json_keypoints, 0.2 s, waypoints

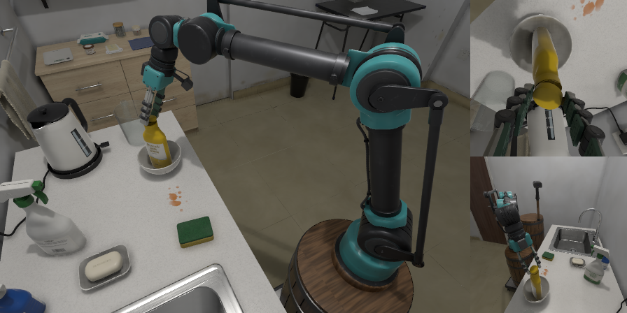R 756 439 228, 11 37 -92, -69 69 20, 43. Camera 46 501 697, 64 -31 -70, -45 -89 -1
{"arm": {"points": [742.7, 394.5, 338.8, 778.3, 417.2, 222.0, 734.4, 461.3, 234.4]}}

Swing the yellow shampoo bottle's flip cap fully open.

{"arm": {"points": [759.0, 380.1, 335.7, 776.8, 420.5, 221.2, 743.1, 454.3, 239.3]}}
